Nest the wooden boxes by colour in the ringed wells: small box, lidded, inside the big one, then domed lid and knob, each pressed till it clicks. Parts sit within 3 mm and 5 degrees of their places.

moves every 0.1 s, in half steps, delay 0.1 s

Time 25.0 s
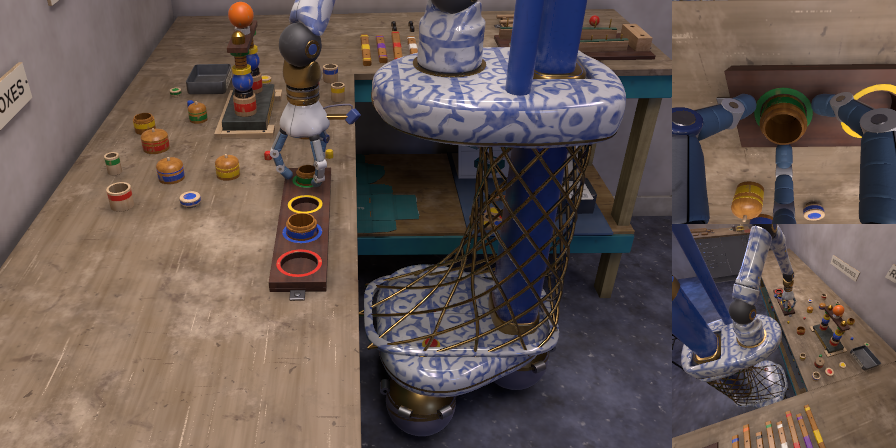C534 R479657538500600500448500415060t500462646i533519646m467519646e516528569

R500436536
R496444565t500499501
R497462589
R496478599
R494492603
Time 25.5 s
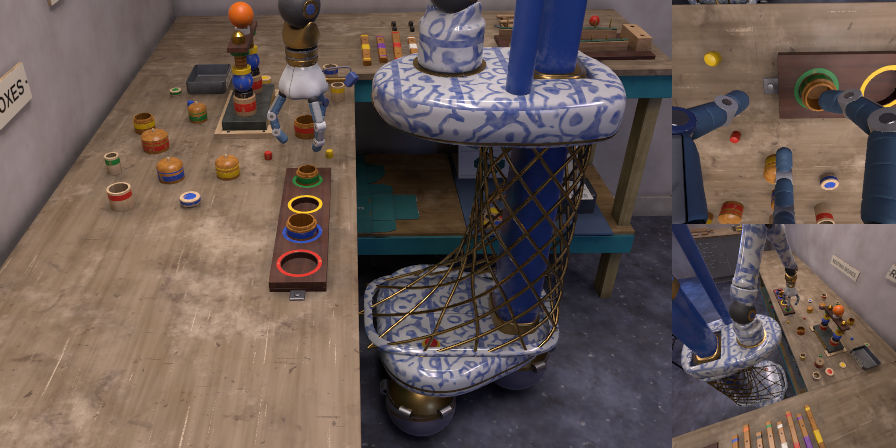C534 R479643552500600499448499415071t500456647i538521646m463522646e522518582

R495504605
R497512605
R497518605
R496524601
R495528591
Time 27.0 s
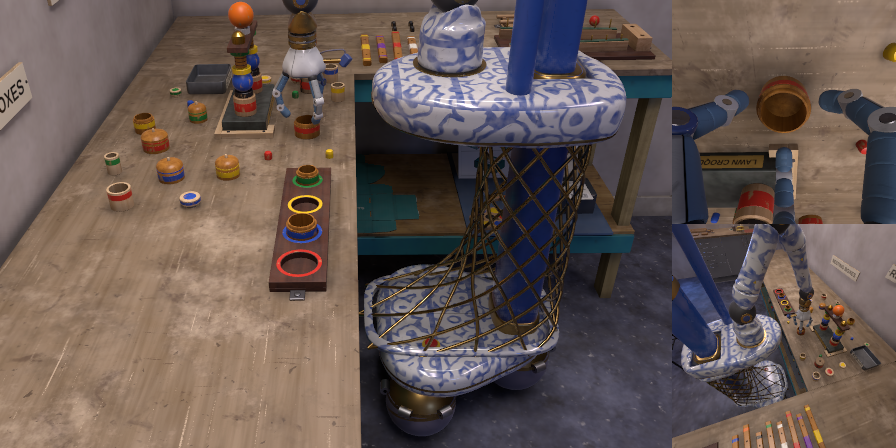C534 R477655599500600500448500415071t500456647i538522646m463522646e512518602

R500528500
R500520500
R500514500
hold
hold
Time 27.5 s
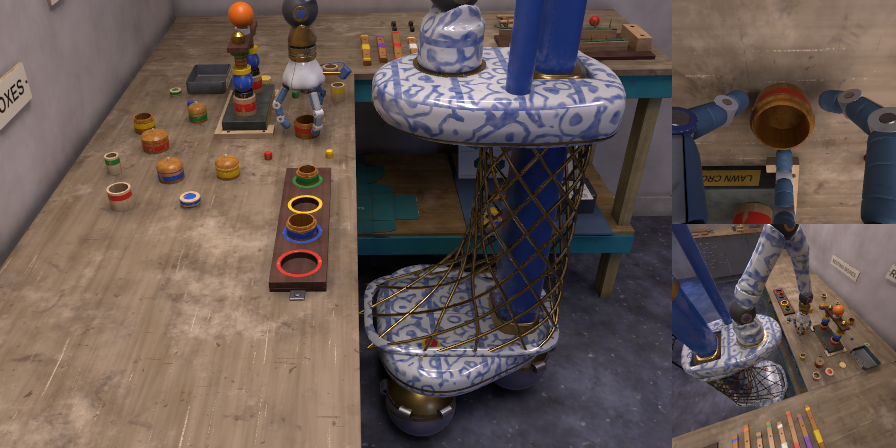C534 R477660599500600500448500415071t500456647i538522646m463522646e508522602

Rt500503500i498499501m502499501
Rt500509500i493496501m507496501
Rt500512500i490494500m510494500
Rt500503499i496498499m504498499
Rt500512497i485492495m515491495
Rt500521492i474485489m526485488
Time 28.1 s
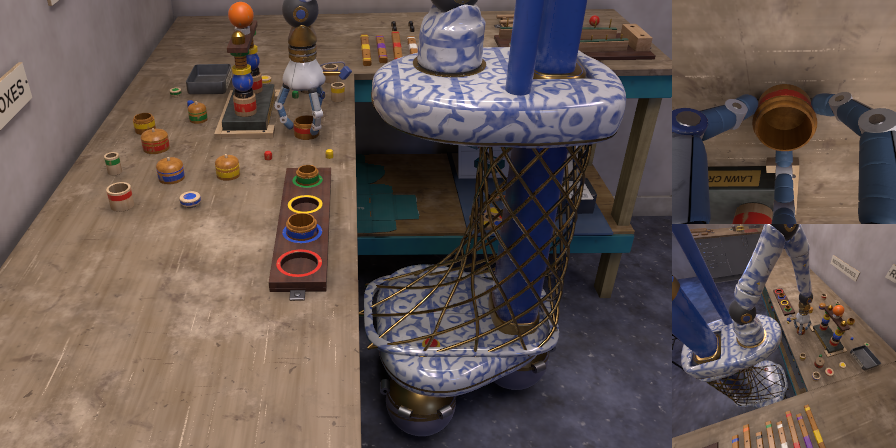C534 R477660599500600500448500415056t500464647i531518646m469518647e508522602

R500498500t500529488i467481483m534481482
R499486494
R500472482t500527489
R501460454m532480483
R500454424e544478455
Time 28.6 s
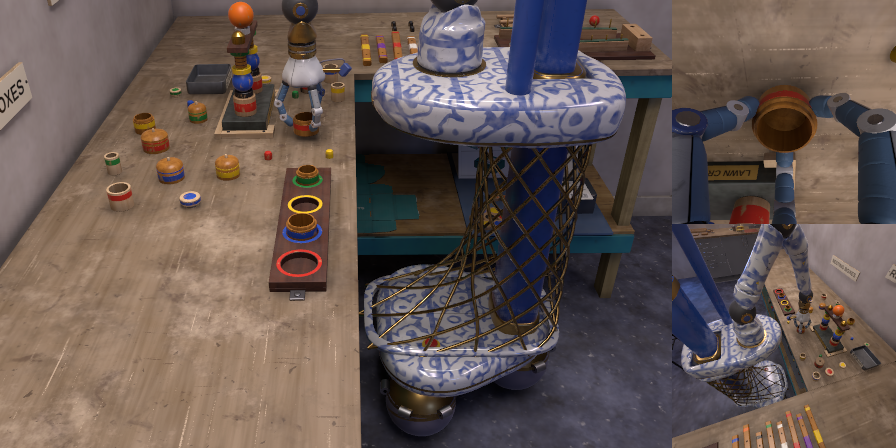C534 R477657597500600500448500415051t500467646i529517646m471518646e511520601

R500458405
R502466399
R499472396
R499476394
R501480393
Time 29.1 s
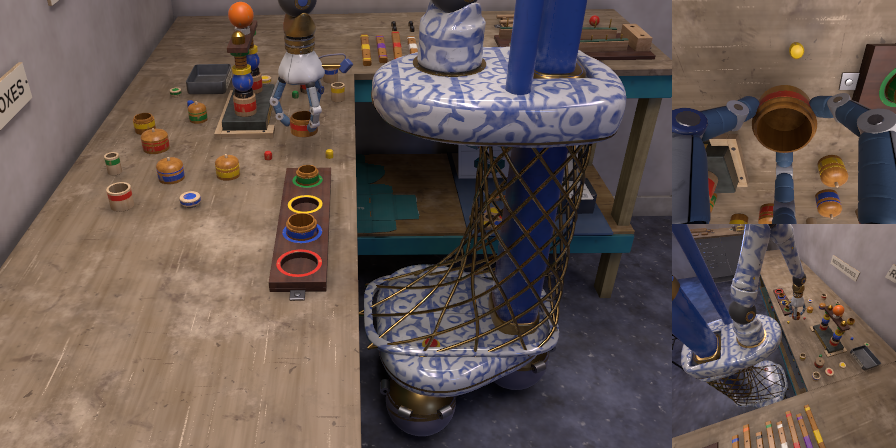C534 R477646569500600500448500415051t500467646i529517646m471517646e521517586

R501482395
R501484393
R501486393
R499488394
R501490393
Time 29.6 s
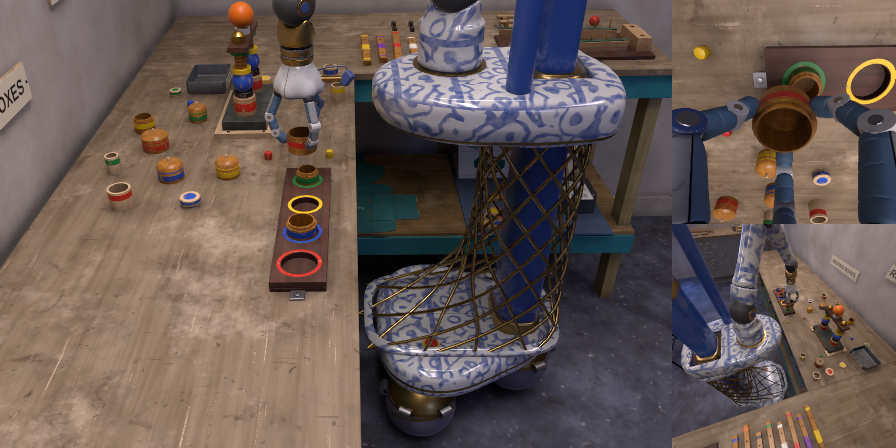C534 R477641542500600501447500415051t500467646i529517646m471517646e522520576

R501494391
R501496391
R499498394e500544442
R499500392
R501506391
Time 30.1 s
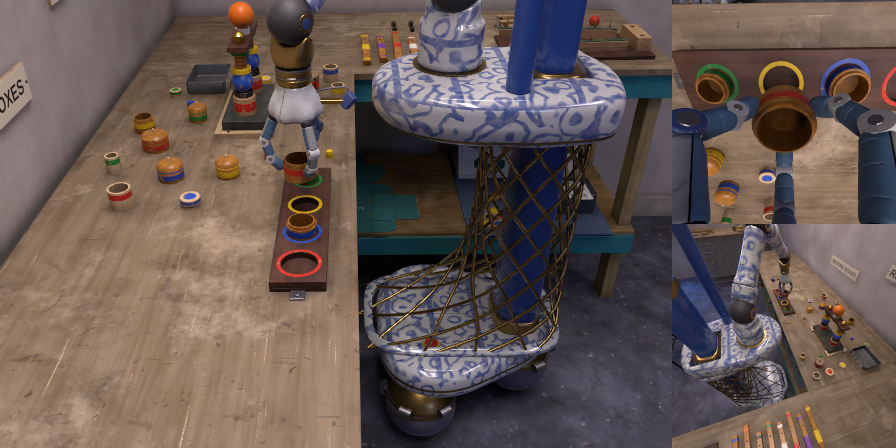C534 R477640511500600501447501415051t500467646i529517646m471517646e522530561

R501510393
R499516396
R500522398
R499534408
R498544424
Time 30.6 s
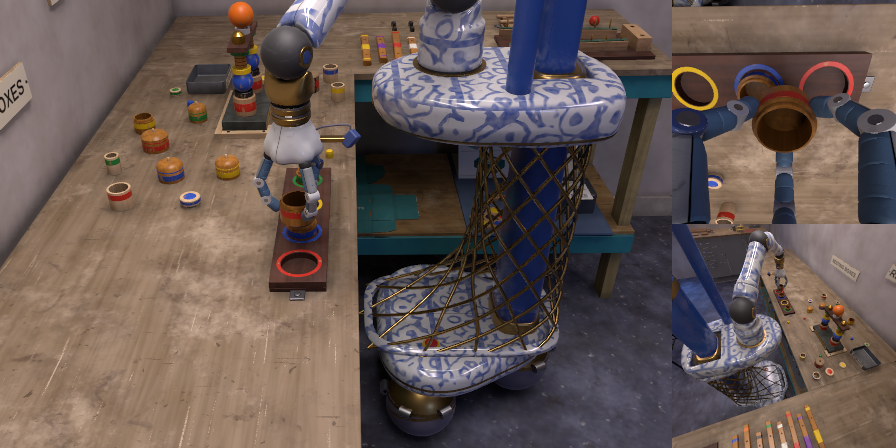C534 R477643482500600501447501415051t500467646i529517646m471517646e520551545

R499542454498500500500
R498532482
R498516496
R498506500
Rt500526489m532479482
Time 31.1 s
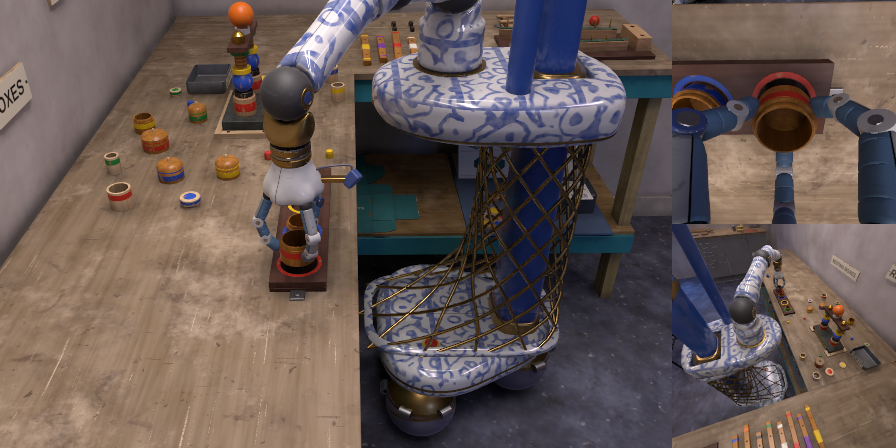C534 R477652470500600500447500415051t500467646i529517646m471517646e518569538

hold
hold
hold
R500506502
R502514502i470481484
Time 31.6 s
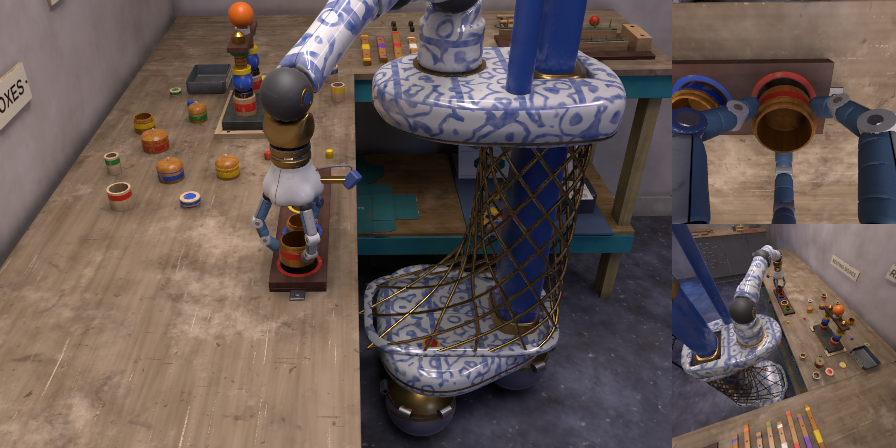C534 R477653471500600500447500415051t500467646i528517646m471517646e518569538

R502518502
R500516500
R500514500
R500514500
R500512500
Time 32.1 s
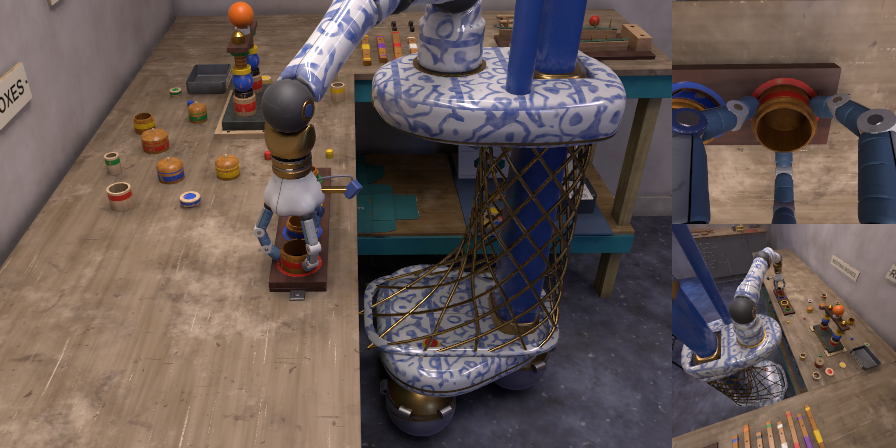C534 R477658471500600500447500415051t500467646i529517646m471517646e518571537

R500506500
R500502500
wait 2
Rt500514496i484489494m517489494
Rt500500499i499500500m501500500
Rt500499500i501500500m499500500
Rt500499500i501501500m499501500
R500502502t500499500i501501500m499501500
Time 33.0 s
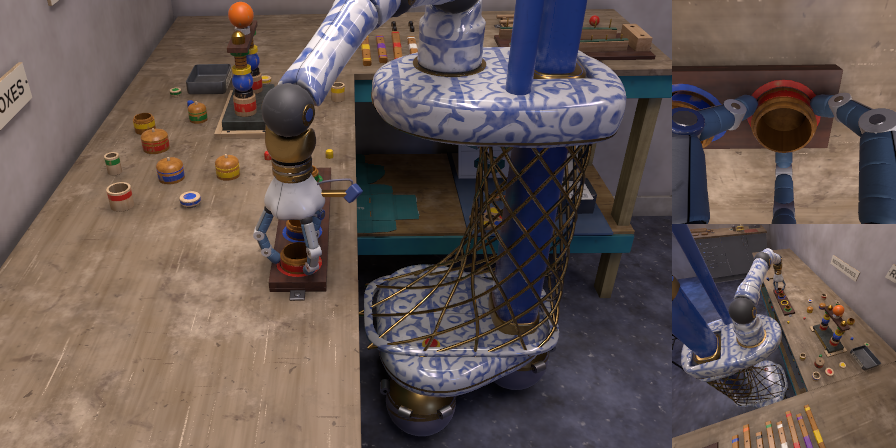C534 R477658470500600500447500415055t500465646i530518646m469518646e518572537

Rt500498500i502501500m498501500
Rt500493500i506503500m494503500
Ri506503500m493504500
Rm492504500
Rt500498501
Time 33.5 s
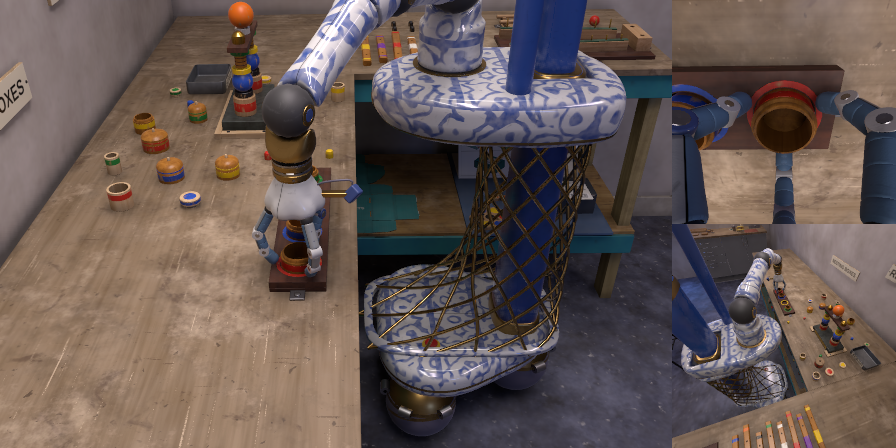C534 R477659471500600500447500415067t500459646i536521646m464521646e518571537

R500492500t500497501i502501501m494503501
R500476500
R497454506m500500501
R491434515m503499500
R479428532t500505500i495497500m504498500
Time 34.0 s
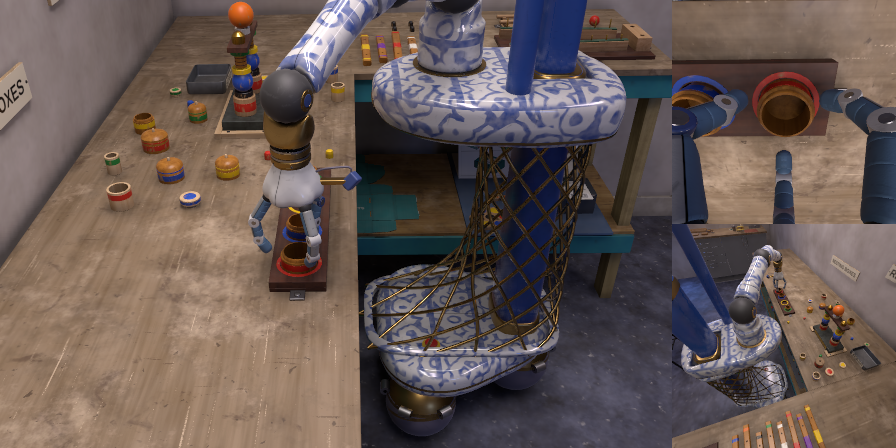C534 R476649472500600500447500415075t500455647i538522647m459523647e518565539

R461436556500498502500m504498500
R449448575500498504500t500505500m504497500
R444462582500498504500m504497500
R440474586500496504500t500503499i497498499m503498499
R440482586t500501500i499500500m503499500
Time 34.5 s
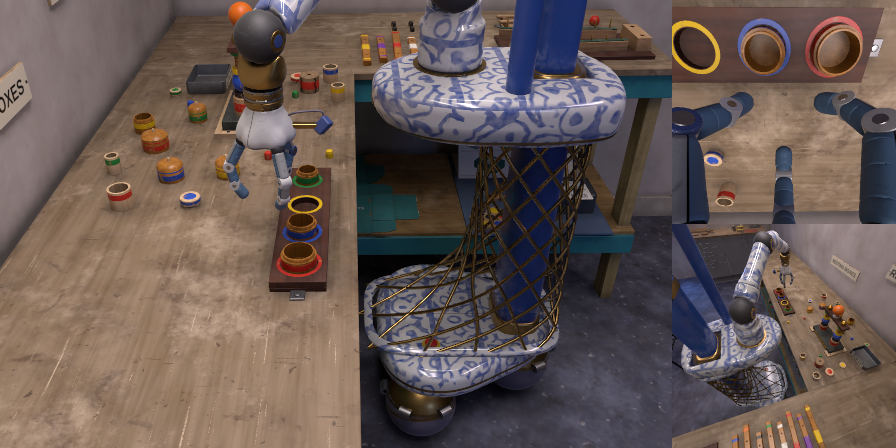C534 R463637492497600499449497414063t500461647i533519647m465520647e514546551

R441486588502498504500m502499500
R441490588500496504500i501501500
R439494589500496504500e482476538
R439496589500498504500e481484534
R438500587500498504500
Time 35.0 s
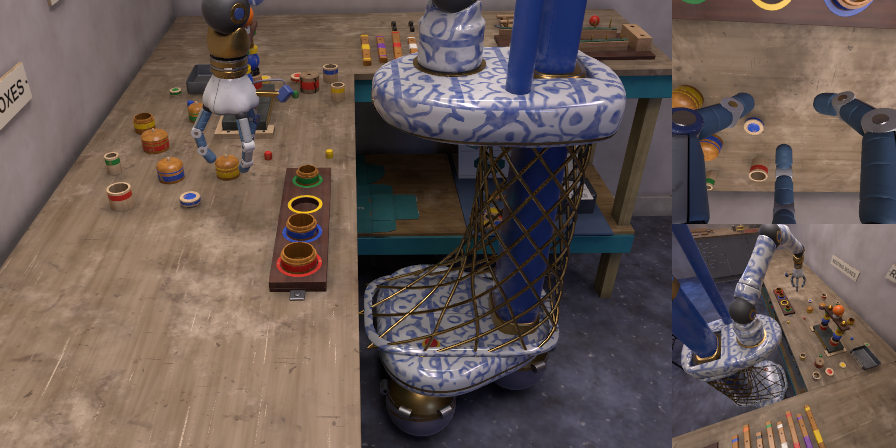C534 R446634517494600499452496412061t500462647i533519647m467519647e509538563

R440500586500496504500
R441502588500496504500
R441504588500498504500
R440506586500498504500
R440508586500496504500
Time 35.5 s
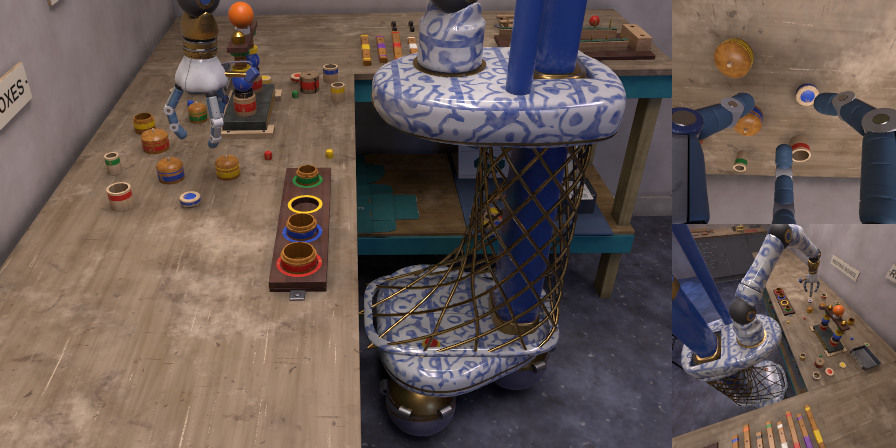C534 R429635542490600498455494411061t500462647i533519647m467519647e501537575

R438508587500496504500
R440510586500498504500
R440512586500498504500
R440512586498496504500
R441514588499496506500
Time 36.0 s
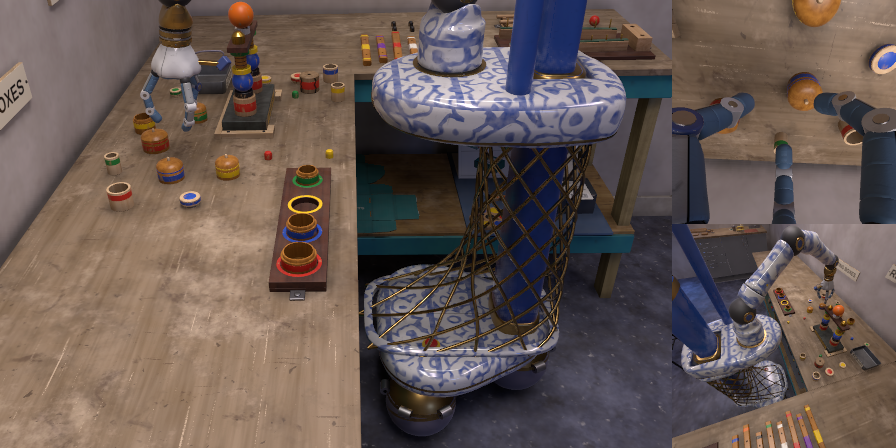C534 R414638564488599498458493410061t500462647i533519647m467519647e493540584

R439514589
R440516586500498504500
R440518586500496504500
R440520584501496506500
R440522584501498506500
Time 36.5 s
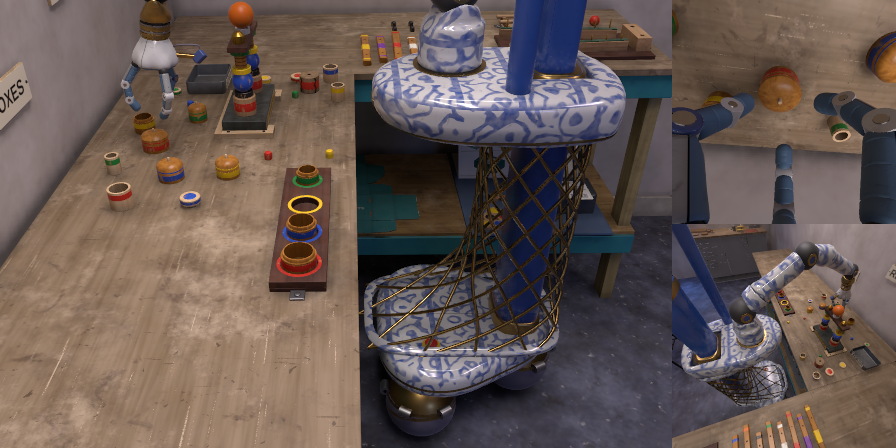C534 R397642588484599497461491408061t500462647i533519646m467519647e484550598

R444524582499498506500
R449528575
R459528556500498504500
R475524533
R489514515
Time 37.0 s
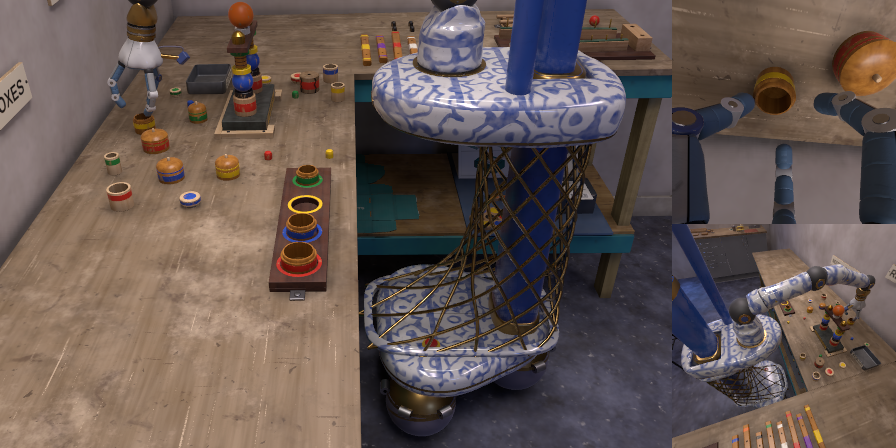C534 R384650608481598496464490407061t500462647i533519646m467519647e475569609

R497506506
hold
hold
hold
hold
R502514500
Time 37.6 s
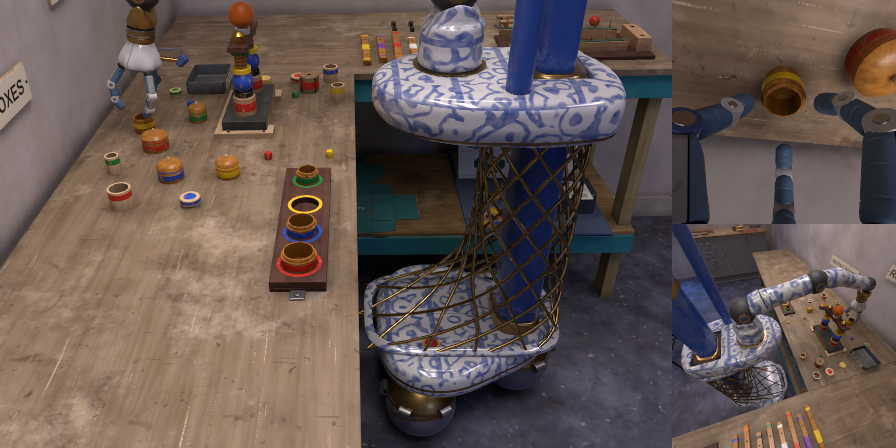C534 R383651609481598497464490407061t500462647i533519646m467519647e475572610

R504530500
R504536500
R502534500
R500526500
R500516500
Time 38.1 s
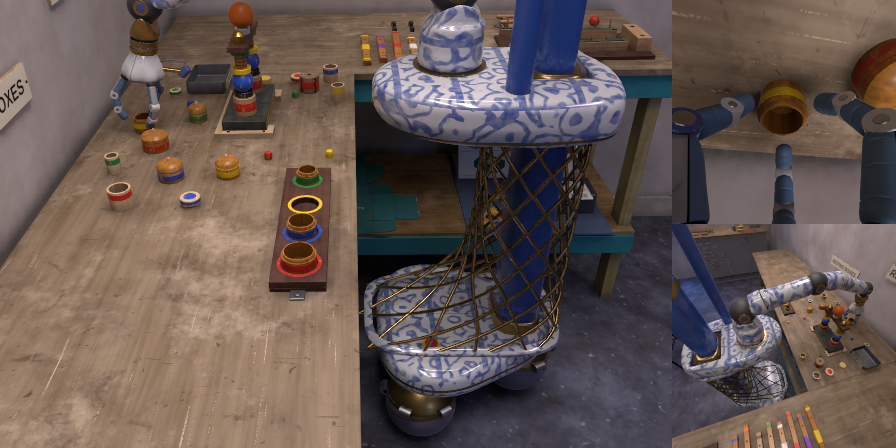C534 R384658609481598497464490407061t500462647i533519646m467519647e474574610

R500506500
hold
hold
Rt500503500i498499500m503499500
R500500500t500509500i493496500m508496500
Rt500512500i490494500m511494500
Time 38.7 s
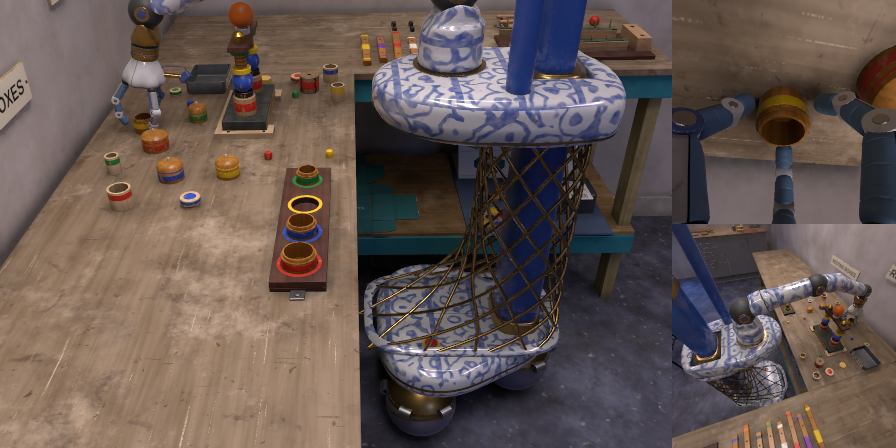C534 R383661609480598497464490407056t500465647i532518647m469518647e474576610

Rt500502500i499499500m502499500
Rt500508497i490494497m510494496
Rt500517493i479487490m521488490
Rt500527487i468481481m531482481
Rt500526488i468482481m530482482
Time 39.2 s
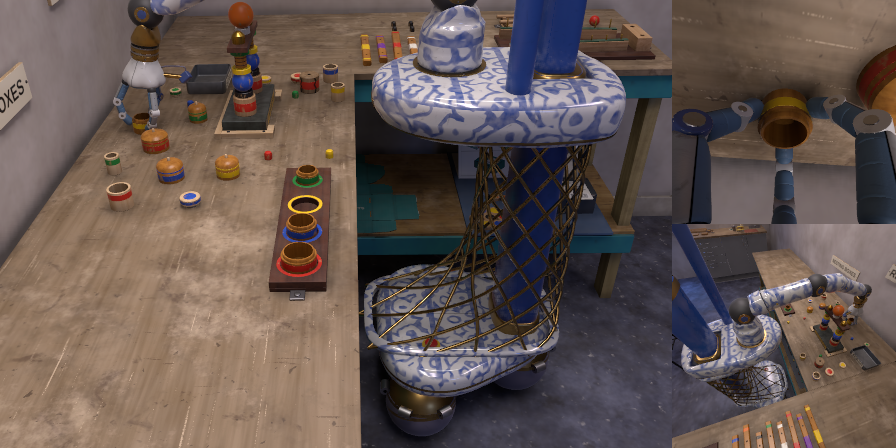C534 R383661609481598497464490407042t500471646i526515646m476514646e474576610

R500496500
R502484500m529483483
R508468495i469481482
R522448480
R538436462500502500500
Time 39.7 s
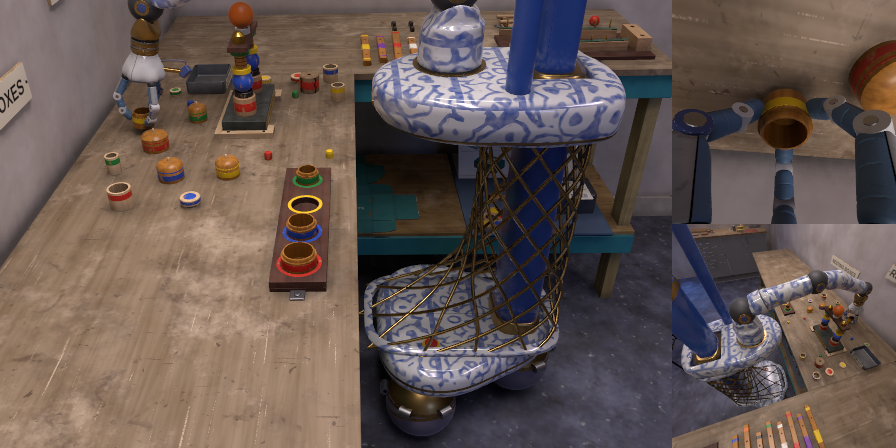C534 R385656608480598497464489407041t500472646i526515646m476514645e474572610

R555440446
R566452437500504498500e542408458
R570464433500504496500
R573474430502504496500
R575482428502504496500
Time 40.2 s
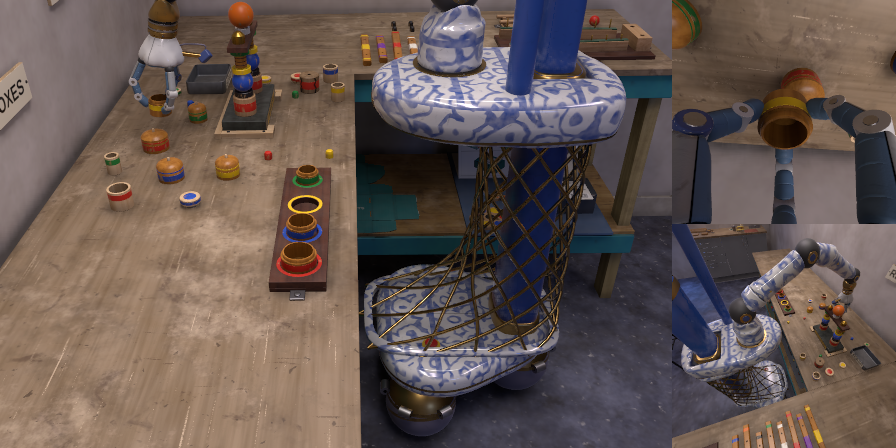C534 R403642590481598498460490409041t500472646i526515646m476514645e487543598

R575486426500504498500
R575490426500504498500
R575494428500504496500
R575498426500504496500
R575500426500504498500
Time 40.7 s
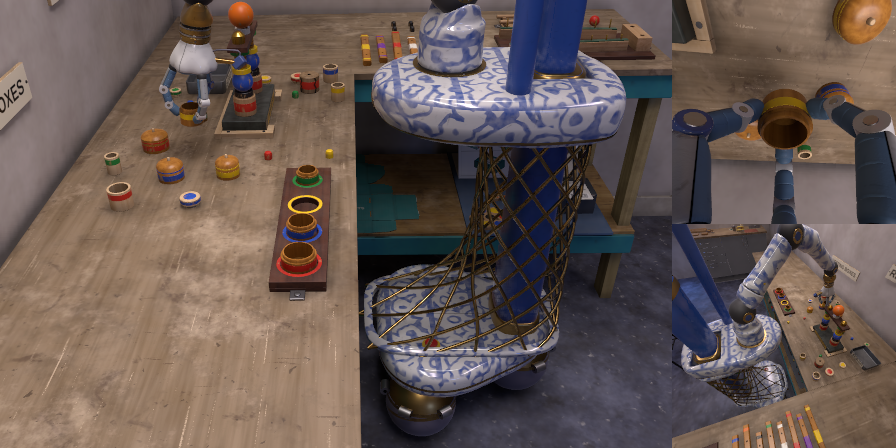C534 R422640571482598498457490410041t500472646i526515646m476514645e498533590

R575502428500504498500
R575504428500504498500i470480481m529484483
R575506428502504498500
R575508428
R573510428500504498500
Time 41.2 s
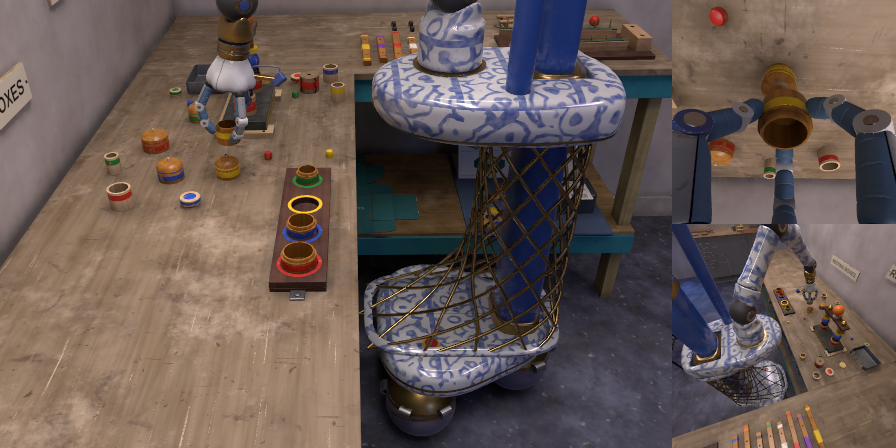C534 R443641551482598499454491412041t500472646i526515646m477514645e509527579

R575512426500504496500
R575514426500504496500
R573516430500504498500e540504454
R575520428500504498500
R573522428
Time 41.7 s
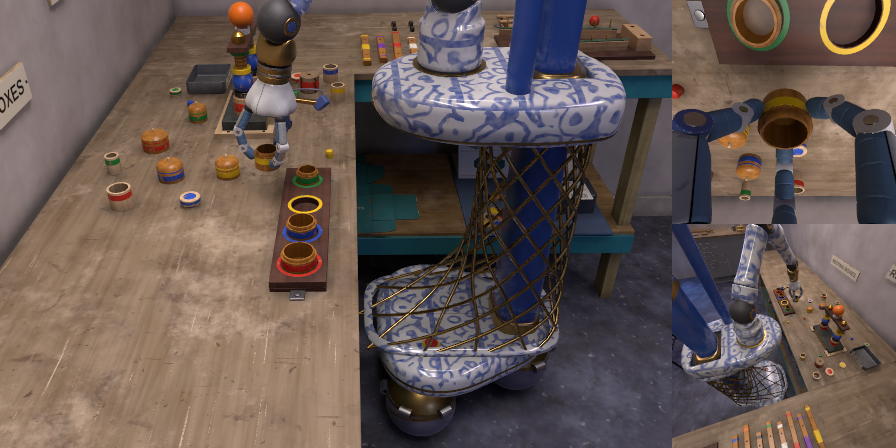C534 R466646528484599500450492414041t500472646i526515646m477514645e522527564

R564526437500502498500
R555528446500504498500
R537524464
R520520480
R509512493
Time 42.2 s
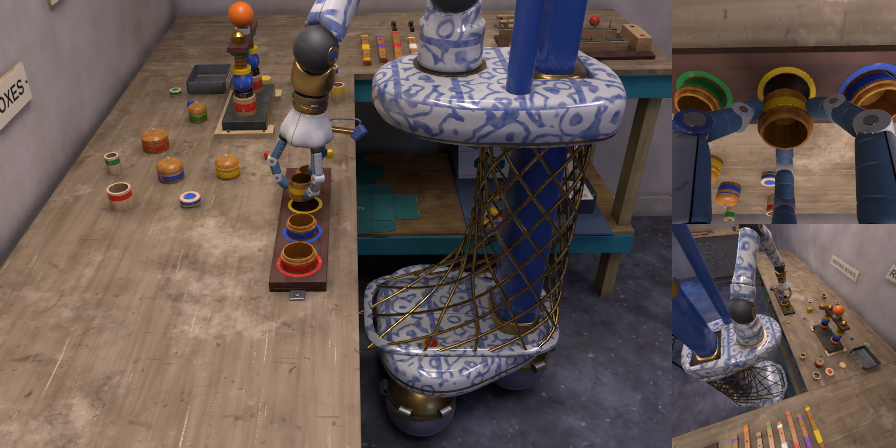C534 R478653515485599501448493415041t500472646i526515646m477514645e527532555

Ri469481481m528483484
hold
hold
R498506502500500498500
R498512504500500496500
R498516502
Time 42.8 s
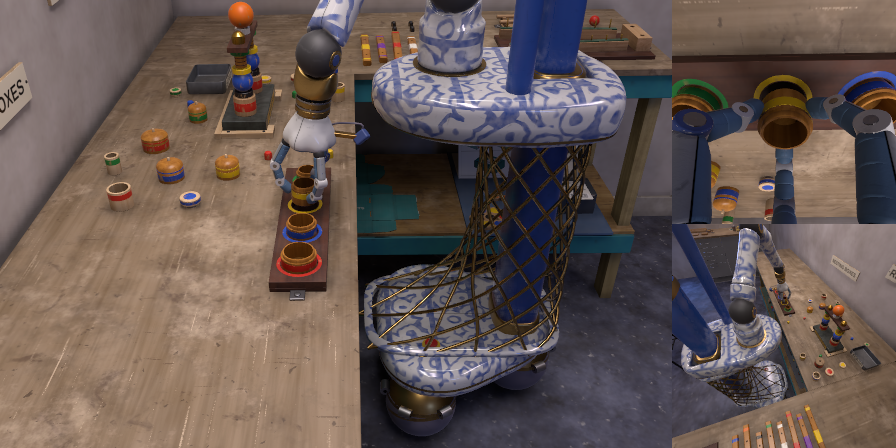C534 R479654515486599500448493415041t500472646i526515646m477514645e527532555

R498516500
R500516500
R500512500
R500506500
hold
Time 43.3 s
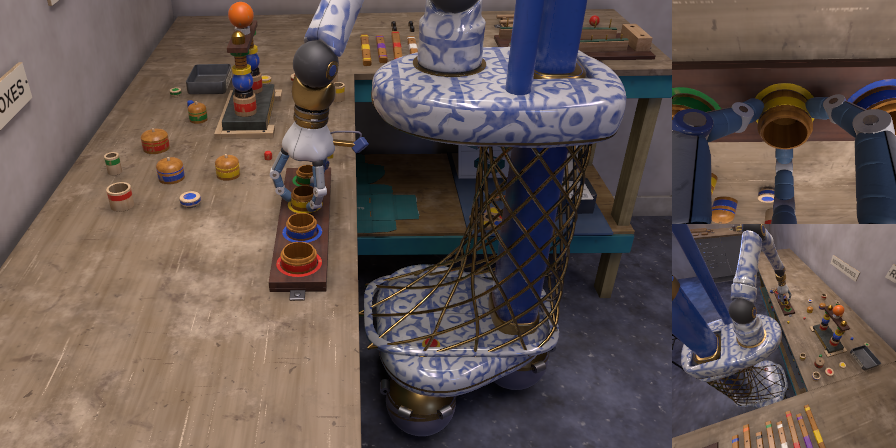C534 R478658516487599500448493415041t500472646i526515646m477514645e525535554

hold
Rt500520492i476485488m522487490
Rt500507498i491494497m508495498
Rt500499500i501500500m499500500
Rt500499500i501500500
Rt500498500i501500500m499500499
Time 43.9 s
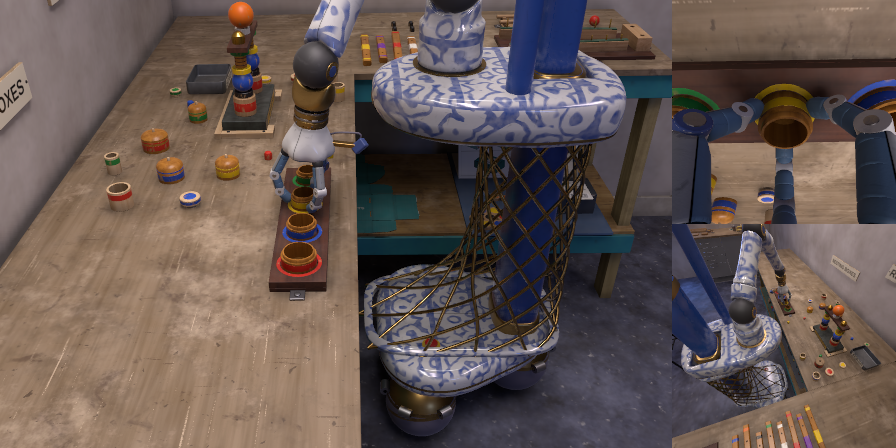C534 R478658515487599500448493415043t500471646i527516646m475515646e525535554

Rt500498500i502501500m499501500
Rt500494500i505503500m495503500
Rt500492500i507504500m493504500
Rt500491501i507504501m494503501
Rt500493501i507503501
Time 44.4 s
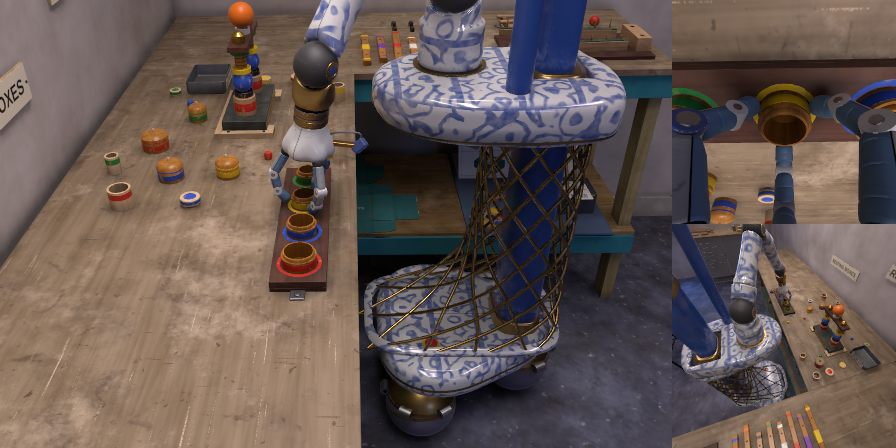C534 R478658516487599500448493415053t500466646i530518646m471517646e525535554

R500500500t500493501i507503501m497501501
R500486500
R498468502i505503500m499501500
R488444505t500501500i499500500
R473430513500498500500t500503500i497499500m503499500
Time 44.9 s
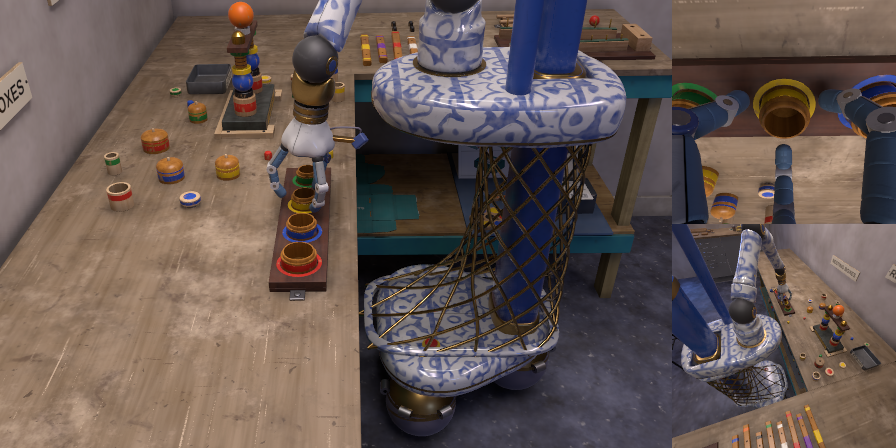C534 R478655516487599500448493415068t500457647i538521647m466519647e526533555

R446434526500496500500t500509500i492496500m505497500
R423446538500494500500t500512500i490494500
R412458545498492502500t500511500i490494500m504497500
R409470549498492502500t500506500i495497500m504497500
R409478553500492502500t500501500m502499500
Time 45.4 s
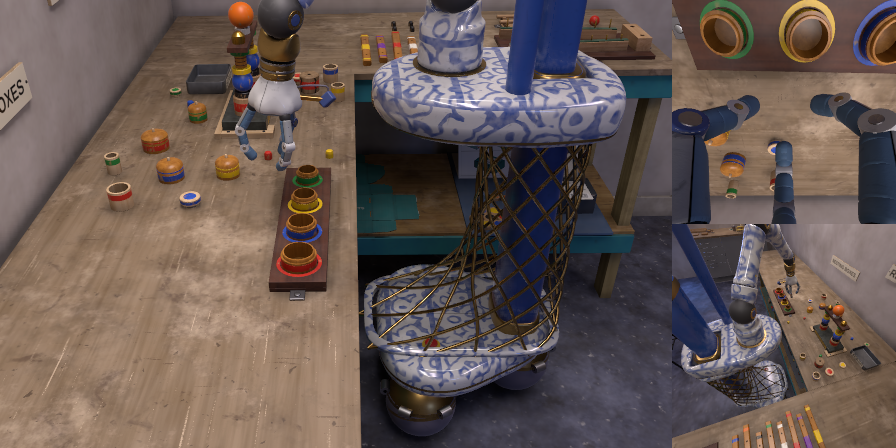C534 R460638525486599498452492412048t500469647i528516647m471516647e518527568

R409484557500492502500t500507497i492495497m509495497
R410488563498490502500t500501500i498499500m502499500
R414490567498490502500t500505498i494497498m506497498
R418492569498492504500t500497501i502501501m498501501
R421496572498492504500e463516530
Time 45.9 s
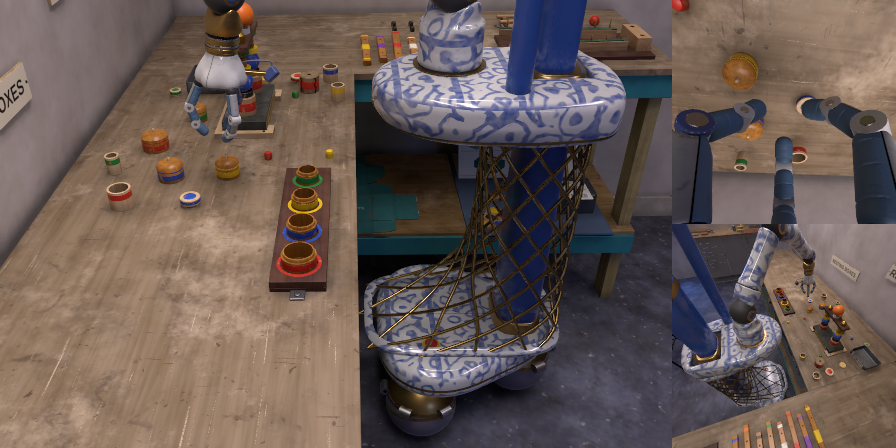C534 R435634542485599496460491409037t500474645i523513645m477513645e505531578

R423498576498490504500e461520534
R426502580500490504500
R430502585498492504500
R438504585498490502500
R441506590498490502500
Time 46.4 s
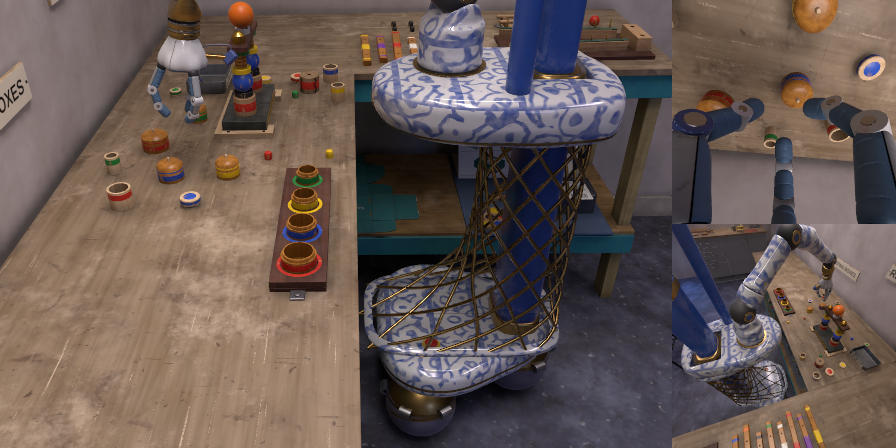C534 R414634565483598494469489406041t500471646i525514646m475514646e494537590

R443508592498490504500
R450510598500490504500
R456510597500492504500
R460512599498492504500
R464514602498490502500
